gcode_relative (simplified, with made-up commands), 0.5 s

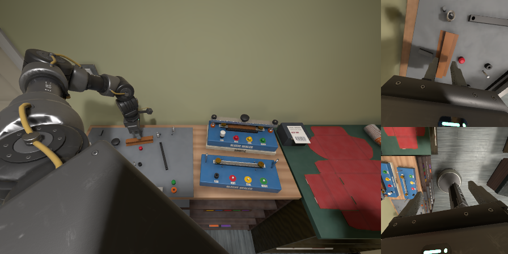R 370 -289 1365, 0 0 -100, -61 -79 0, 110. L 361 611 920, 1 -1 -100, -64 -76 0, 31. Head 40 49. Camera 110 50 1604, 51 42 -75, 64 -77 0

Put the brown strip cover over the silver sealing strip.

T2 G91 G1 X-1.5 Y5.1 Z-13.2 A-0.1 B0.1 C-0.1 S31.4
